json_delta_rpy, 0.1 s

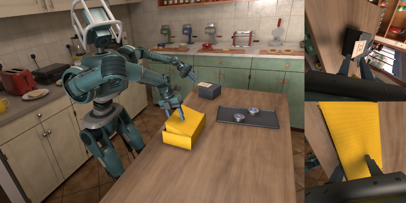R 460 -31 966, 32 -1 -95, 95 -4 32, 55. L 402 493 974, 80 -27 -54, 52 -15 84, 26. Base. Camera 779 -832 1512, -44 78 -45, 89 45 -10

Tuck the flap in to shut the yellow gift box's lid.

{"right": {"grip": 0.48}, "left": {"position": {"x": 0.7, "y": 1.4, "z": -1.1}}}
